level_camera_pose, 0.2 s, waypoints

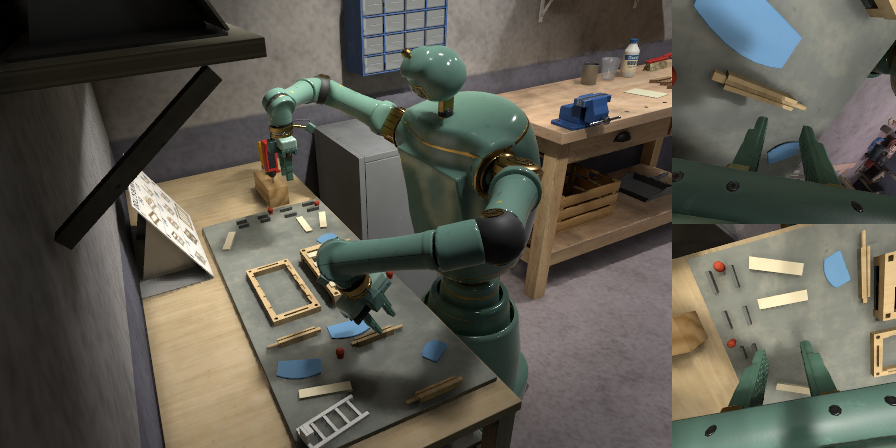R -184 565 1348, 0 100 0, 41 0 -91, 36. L 55 689 812, 42 89 20, 66 -44 61, 36. Base. Camera 763, -3 48 87, 100 7 0
R454641587500600500541500409036 L514672453542589520566456561036 B500500500

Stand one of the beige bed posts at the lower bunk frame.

L518672441549584522536458583036
